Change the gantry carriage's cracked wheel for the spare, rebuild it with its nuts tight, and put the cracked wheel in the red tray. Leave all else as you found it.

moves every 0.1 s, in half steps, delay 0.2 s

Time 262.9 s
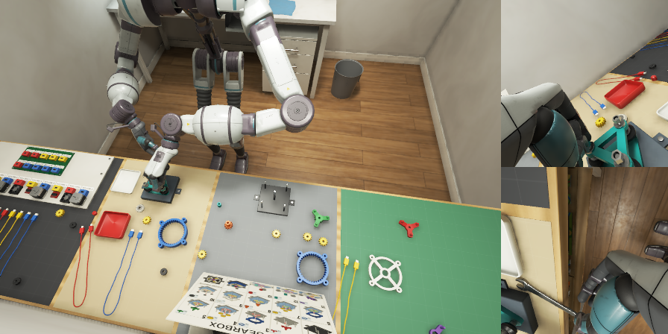C558 R385742424579506439496600504018t522539652i530575653m506578654e322714569 L402720370489594468532534588000t530445600i525434656m508446593e533672414

Ri500505501m500502501 L537500470i500503499e535484508
L495502453i500501500e492490491
L467502465i500499500e469500484
L461500493e467506488
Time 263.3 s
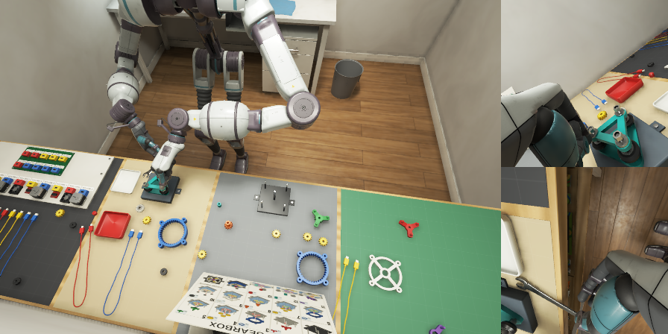C558 R385742424579506439495600503016t521541652i530576654m506578654e321714569 L408720375489594467533535588000t530446600i526441653m508446593e539671416

L464500532e469514494
L481498556i500499500e483516501
L522498544i501504499e523504512
L556498509i501507498e552490520
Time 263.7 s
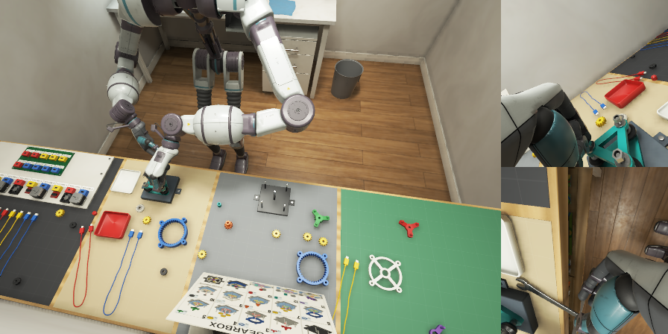C558 R385742424579506439495600504023t521536653i530580655m506580655e322714569 L403720370489594468532534588000t530445600i525433655m508446593e534671414

L540500470i500506498e535484508
L498502453500500500500i500505499e494490492
L467502465i500501500e469498484
L461500493
